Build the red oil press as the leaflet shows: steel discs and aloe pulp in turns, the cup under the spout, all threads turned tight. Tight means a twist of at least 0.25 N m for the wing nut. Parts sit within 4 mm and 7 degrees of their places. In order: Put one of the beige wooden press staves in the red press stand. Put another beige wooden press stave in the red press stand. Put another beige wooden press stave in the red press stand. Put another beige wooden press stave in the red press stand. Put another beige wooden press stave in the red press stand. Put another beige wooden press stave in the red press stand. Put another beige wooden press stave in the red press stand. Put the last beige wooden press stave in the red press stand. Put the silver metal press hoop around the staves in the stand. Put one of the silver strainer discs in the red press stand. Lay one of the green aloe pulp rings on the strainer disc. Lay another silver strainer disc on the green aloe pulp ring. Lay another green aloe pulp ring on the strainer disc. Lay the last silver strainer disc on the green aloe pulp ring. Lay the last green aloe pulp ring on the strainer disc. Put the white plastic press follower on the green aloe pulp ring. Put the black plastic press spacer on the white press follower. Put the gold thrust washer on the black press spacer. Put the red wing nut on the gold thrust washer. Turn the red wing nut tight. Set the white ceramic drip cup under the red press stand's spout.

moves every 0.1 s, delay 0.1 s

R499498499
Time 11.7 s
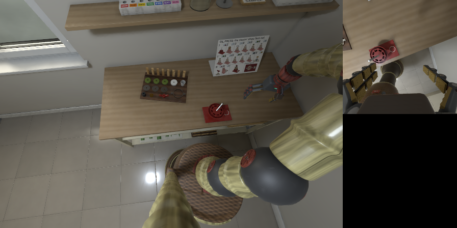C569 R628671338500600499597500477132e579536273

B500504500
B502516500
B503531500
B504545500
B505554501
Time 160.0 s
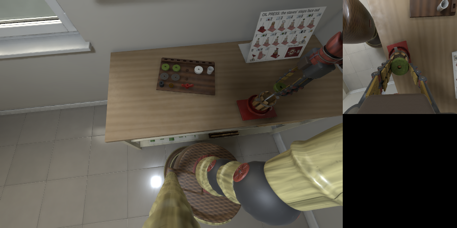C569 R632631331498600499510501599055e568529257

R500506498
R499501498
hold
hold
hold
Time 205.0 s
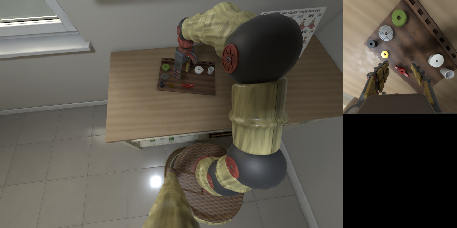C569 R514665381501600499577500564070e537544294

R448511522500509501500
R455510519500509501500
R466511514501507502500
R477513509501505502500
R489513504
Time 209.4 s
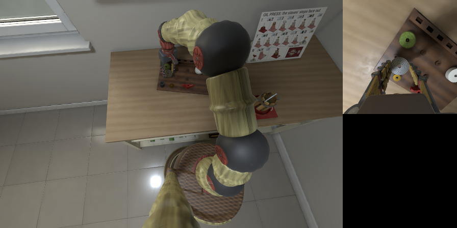C569 R503672386500600500585500553056e533549298

R558478475
R558478474
R558479474
R559479474
R559479475
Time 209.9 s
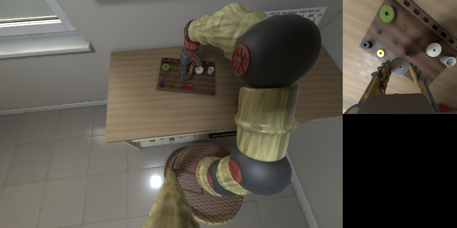C569 R531662374499600500585500553056e546538283

R559478475
R559478474
R560478474
R560479474
R560479475
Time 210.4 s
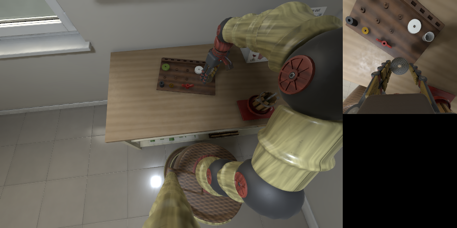C569 R561652361499600500585501553056e556532269

R559479475
R559479474
R560478474
R560478474
R560479475
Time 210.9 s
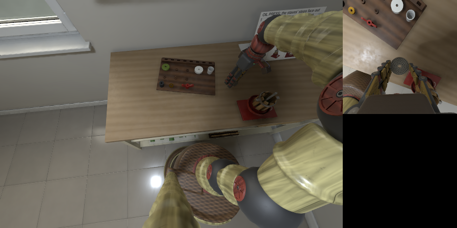C569 R591642349499600500585501553056e560529258

R560479475
R560479475
R558479475
R551482477
R543485481
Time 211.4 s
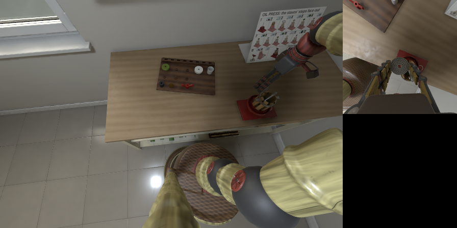C569 R617633337499600500585501553056e564528256

R532495486
R522504491
R511511495
R504510498
R500506498
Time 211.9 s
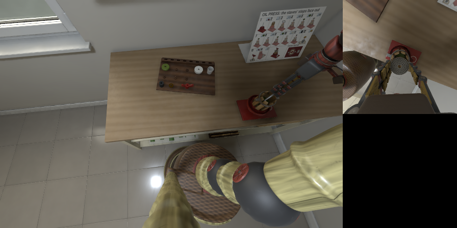C569 R632633331499600500585501553056e568529257

hold
R499498499
hold
hold
hold
R498498499
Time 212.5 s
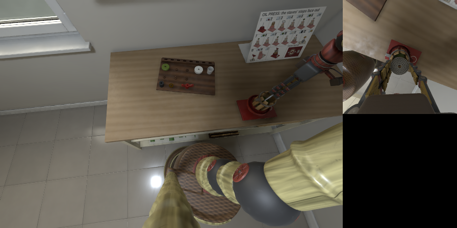C569 R632634331500600500585500553056e569529257

hold
R498498500
hold
hold
hold
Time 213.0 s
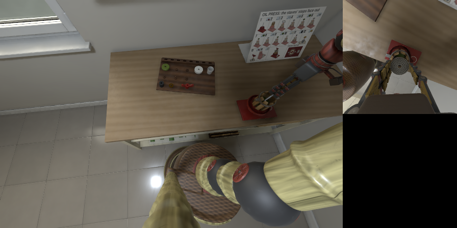C569 R632634331500600500585500553056e568529257

R500501497
R500504497
R500506497
R500506498
R500506498
R500505499
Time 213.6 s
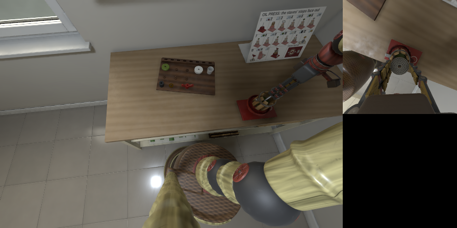C569 R632637331500600500585500553056e569529258

hold
R499500499
hold
hold
R499502499
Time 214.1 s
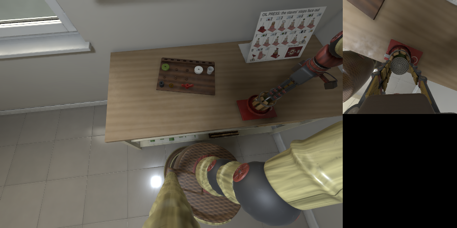C569 R632639331500600500585500553056e569530258

R499507499
R499515499
R499518499
R499517499
R499511498500500500513
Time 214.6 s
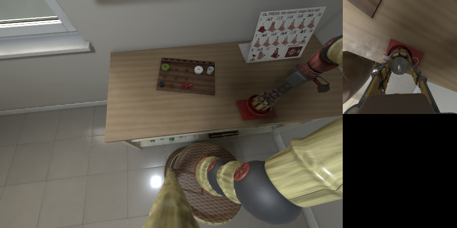C569 R632647331500600499585501553056e571531260

R499504499
R500500499
R500498499
hold
R499498499
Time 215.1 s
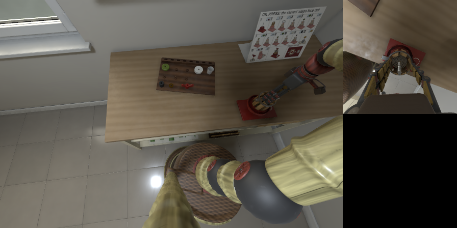C569 R632648331500600499585501553069e572531261

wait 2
R499493499
R499487500
R495481502
R489480505
R478487511
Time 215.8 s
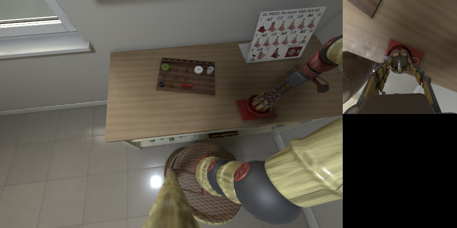C569 R631643331500600500585500552069e569530259

R468497517
R457505523
R449508528
R444510530
R442511531
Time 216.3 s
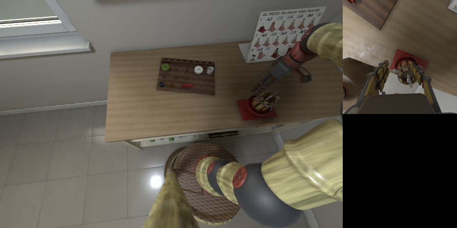C569 R612644343500600499585500552069e564530262

R442512531
R443512531
R443512531
R443511532
R443511532
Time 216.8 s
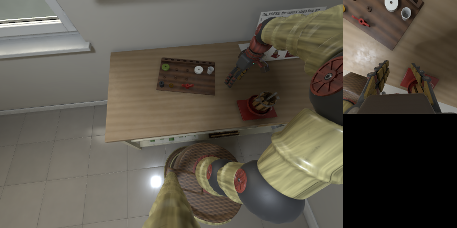C569 R585650357501600499585500552069e561532269

R443511531
R444511531
R444511531
R444511531
R444512531
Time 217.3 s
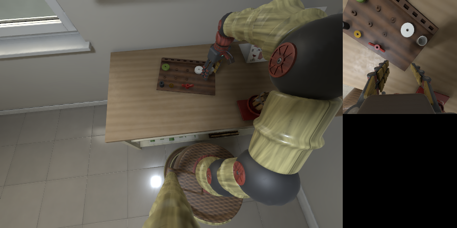C569 R553657375501600499585500552069e551538286

R444511532
R444511532
R444511532
R444512531
R444511531
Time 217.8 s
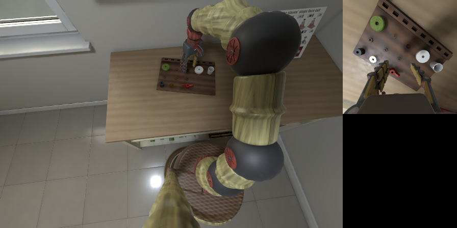C569 R524663392501600499585500552069e539549301

R445511531
R449510529
R454511526
R465511520
R476513513
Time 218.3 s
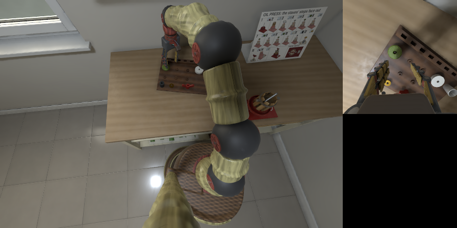C569 R498669406501600499585500552069e527563314

R489513507
R496511502
R500506499
hold
R501498499
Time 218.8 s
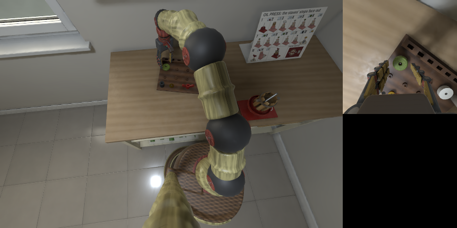C569 R493675409500600499585500552069e525566317

hold
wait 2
R502498498
hold
R502497498
hold
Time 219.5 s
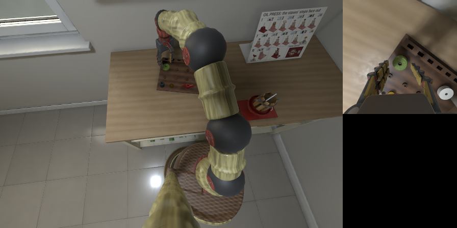C569 R494675409500600500585500553069e525566317

hold
hold
R501503499
R501507499
R501514498
R501517498
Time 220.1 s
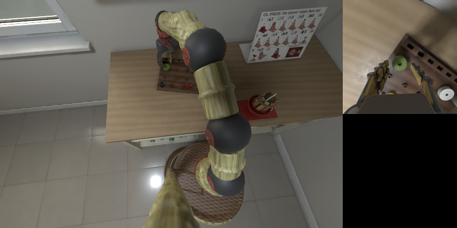C569 R494677409500600500585500553069e525568318

R501517497
R501511499
R501504499
hold
hold
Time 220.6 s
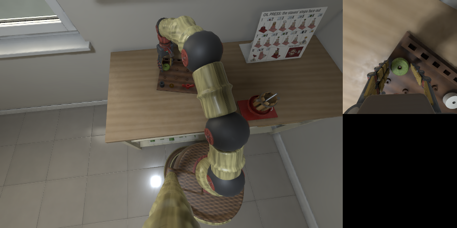C569 R494684409500600499585500553069e524570319

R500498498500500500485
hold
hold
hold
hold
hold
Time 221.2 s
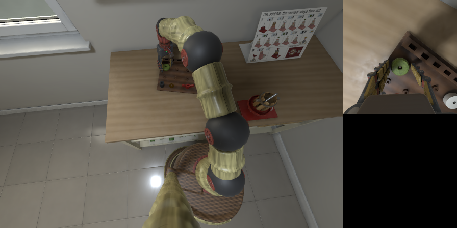C569 R494684409500600499585500553063e524570319

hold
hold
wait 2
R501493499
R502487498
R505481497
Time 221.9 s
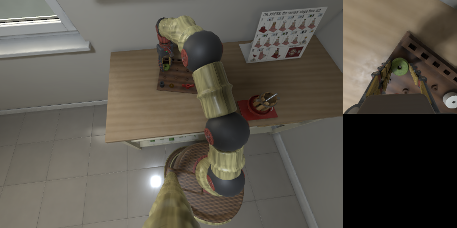C569 R494682409500600499585500553056e525569318

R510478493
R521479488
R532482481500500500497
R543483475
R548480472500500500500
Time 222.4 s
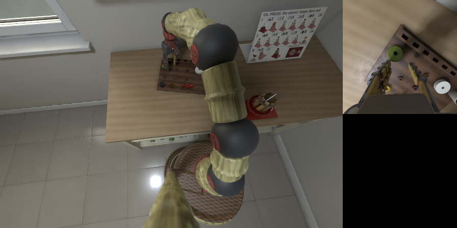C569 R506673402500600500585500553054e532558310

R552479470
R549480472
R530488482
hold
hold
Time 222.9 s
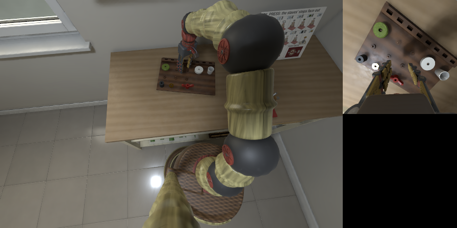C569 R523667393499600500585500553053e540549301

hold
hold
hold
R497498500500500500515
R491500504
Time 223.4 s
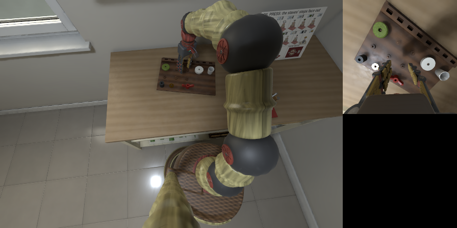C569 R523667392500600500585500553053e540549301

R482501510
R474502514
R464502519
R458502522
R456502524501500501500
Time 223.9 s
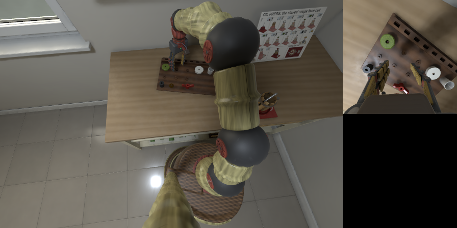C569 R508668401501600499585500553068e533556309

R461503522
R471506516
R480509510
R491511504
R497509500
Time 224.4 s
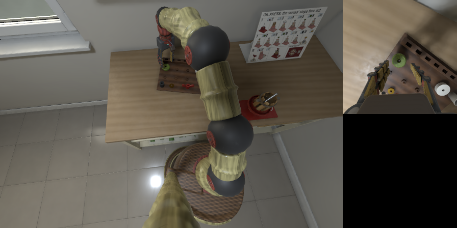C569 R494673409500600499585500553068e526565316

R501505498
hold
R501498499
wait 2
R500502500
R499507500
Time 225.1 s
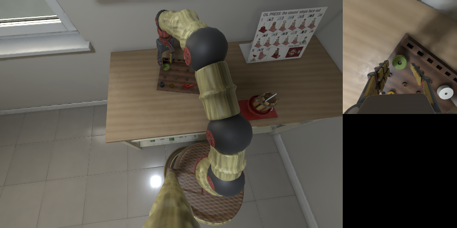C569 R494675409500600500585500553068e525566317

R499514499
R499518499
R500517498
R501511499
R501504498
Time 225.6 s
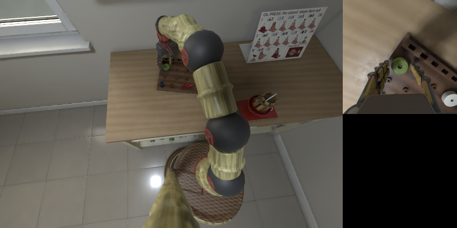C569 R493683409500600500585500553068e524570319

hold
hold
R501498499500500500486
hold
hold
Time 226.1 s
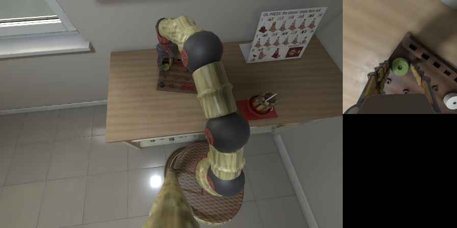C569 R493684409500600500585500553068e524570319

hold
hold
hold
hold
hold
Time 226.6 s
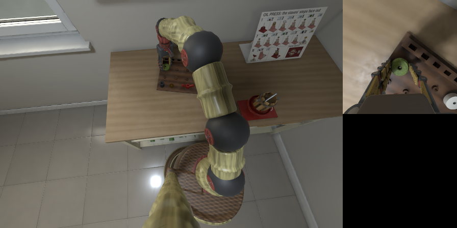C569 R493684409500600500585500553056e524570319

R501498499500500500497
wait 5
R500493499
R501487498
R504481496
R511478493
R521479488
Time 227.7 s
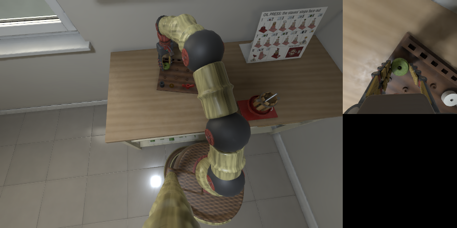C569 R494680409500600500585500553056e525568318

R532482482
R543483475
R549480471
R552479469
R553478469
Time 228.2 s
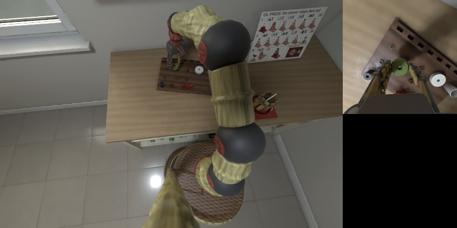C569 R513670398499600500585500553056e537552305

R554479469
R554479469
R554479469
R554478469
R554478469
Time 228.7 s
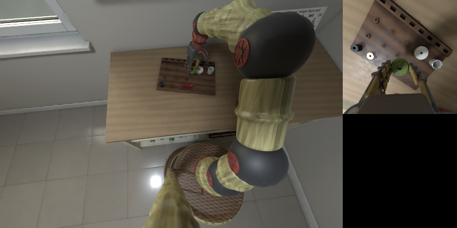C569 R540661383499600500585501553056e549540289

R554479469
R554479469
R555479469
R555478469
R555478469
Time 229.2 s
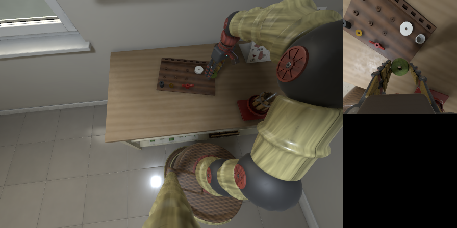C569 R567651367499600500585501553056e558533273

R554479469
R555479469
R555479470
R555478469
R555479469
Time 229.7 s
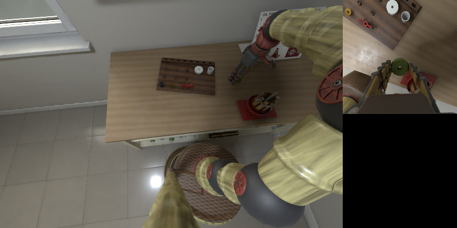C569 R592642353499600500585501553056e561530263

R555479469
R554479469
R552480470
R546482474
R539486478
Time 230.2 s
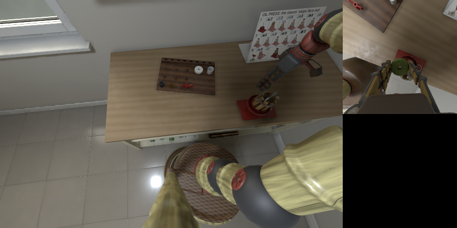C569 R619632338499600500585501553056e565528256

R528496484
R519505489
R509510494
R503509498
R500505499
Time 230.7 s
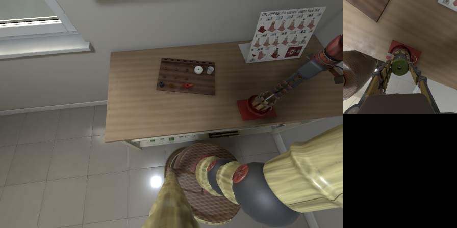C569 R632632331499600499585501553056e568529257

R499501499501500499500
hold
hold
hold
hold
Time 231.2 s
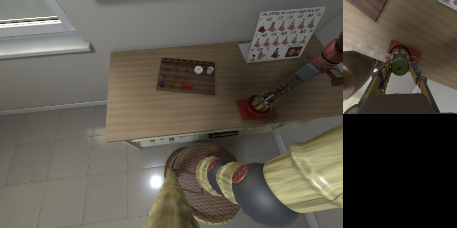C569 R632633331500600500585500553056e568529256

R499499500
R498499500
hold
hold
hold
R499501499
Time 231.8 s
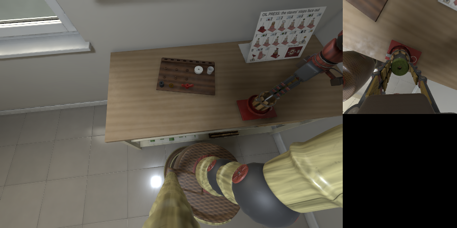C569 R632634331500600500585500553056e568529256

R498504500
R498507500
R499507500
R499505499
R499504499
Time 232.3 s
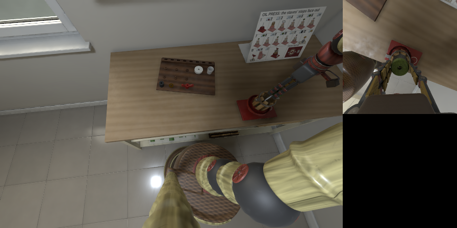C569 R631637331500600500585500553056e569529257

hold
hold
hold
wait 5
R499502498
R499508498
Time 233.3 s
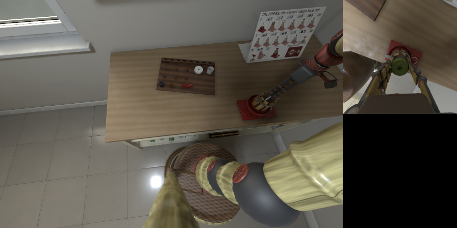C569 R631638331500600500585500553056e569530258

R499516499
R499520499
R499519499
R499513498500500500512
R499505499
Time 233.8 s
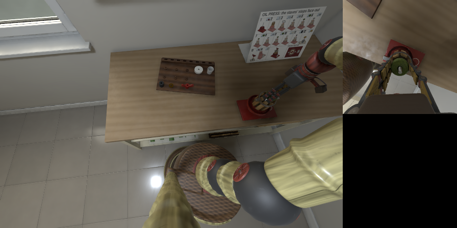C569 R631648331500600500585500553056e571531260

hold
R499498499
hold
hold
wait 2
R499494499
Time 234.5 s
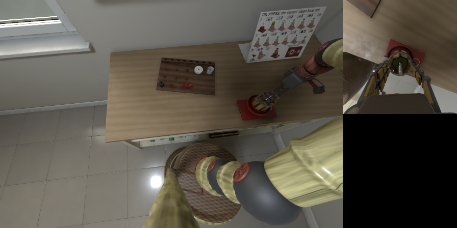C569 R631648331500600500585500553068e571531260

R499489500500500500503
R497482502
R493480505
R485486512
R477497519
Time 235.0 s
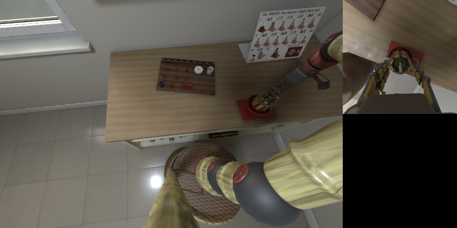C569 R629641334500600500585500553070e569530259

R468506527
R462511533
R457514537
R455514539
R454514539
